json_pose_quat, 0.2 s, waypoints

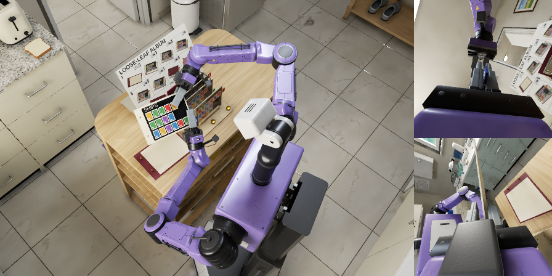R 485 -184 303, 2 90 -44, 58 -37 -73, 24. L 426 -199 259, 51 -53 67, 58 -37 -73, 7. Base. Camera 19 495 1453, 21 -45 -87, -88 -47 3
{"right": {"position": [0.485, -0.184, 0.303], "rotation": [0.501, -0.811, -0.253, -0.167], "gripper": 0.024}, "left": {"position": [0.426, -0.199, 0.259], "rotation": [0.410, -0.119, 0.386, -0.818], "gripper": 0.007}, "base": [0.000, 0.000, 0.000]}

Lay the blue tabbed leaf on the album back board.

{"right": {"position": [0.485, -0.191, 0.306]}, "left": {"rotation": [0.410, -0.118, 0.386, -0.818], "gripper": 0.000}, "base": [0.000, 0.000, 0.001]}
